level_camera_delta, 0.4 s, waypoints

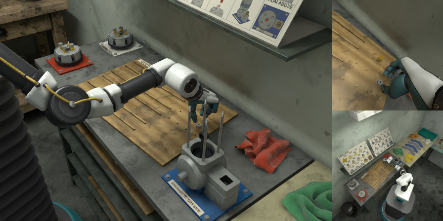R 110 699 871, 0 100 0, 73 0 68, 26, tips 15 26 124, 24 67 126, 6 67 125, -10 40 66, -22 39 59. Base. Camera 759, 0 61 79, 100 0 0

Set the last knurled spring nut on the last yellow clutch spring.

R499534502500500500499t500500500i500500500m500500500r500500499l501500499 B500500500
